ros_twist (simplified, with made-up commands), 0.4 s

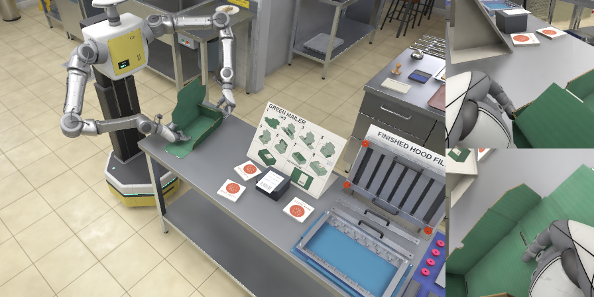R 588 -26 45, -7 97 -21, 76 -8 -64, 60, tips 10 -2 133, 15 101 134, 7 47 80, -10 44 71. L 649 185 51, -15 -55 -82, -98 15 8, 29, tips 15 -19 122, 16 -82 123, 7 -47 80, -11 -43 71. Base. Camera 1723 -946 1245, -50 54 -68, 73 68 -1

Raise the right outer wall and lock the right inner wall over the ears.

right_twist: {linear: {x: 0.000, y: 0.001, z: 0.000}, angular: {x: 0.00, y: 0.00, z: 0.00}}
right_gripper: {position: 0.060}
right_thumb: {thumb_x: 0.000, thumb_y: 0.000, thumb_z: 0.000}
right_index: {index_x: 0.004, index_y: 0.007, index_z: 0.001}
right_middle: {middle_x: 0.000, middle_y: 0.000, middle_z: 0.000}
right_ring: {ring_x: -0.003, ring_y: 0.002, ring_z: 0.002}
left_twist: {linear: {x: 0.001, y: -0.011, z: 0.000}, angular: {x: 0.00, y: 0.00, z: -0.01}}
left_gripper: {position: 0.029}
left_thumb: {thumb_x: 0.000, thumb_y: 0.000, thumb_z: 0.000}
left_index: {index_x: -0.001, index_y: -0.003, index_z: 0.001}
left_middle: {middle_x: 0.000, middle_y: 0.000, middle_z: 0.000}
left_ring: {ring_x: 0.000, ring_y: 0.000, ring_z: 0.000}
cmd_vel: {linear: {x: 0.000, y: 0.000}, angular: {z: 0.000}}
